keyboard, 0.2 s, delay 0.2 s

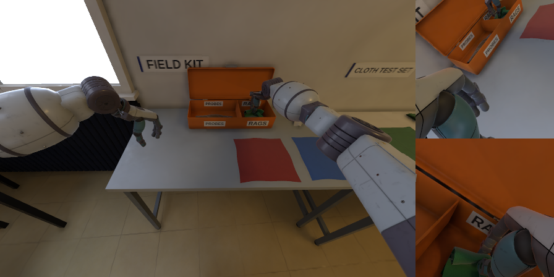R 309 574 840, 0 100 1, 0 -1 100, 0, tips 22 51 152, 31 69 155, 6 67 152. L -249 454 454, -7 99 -12, -50 -14 -85, 49, tips 22 -23 153, 30 -92 155, 6 -93 155. Base. Head 0 45. Camera 1447, 0 71 71, 100 0 0

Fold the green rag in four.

R> a1 r27 s11 i4
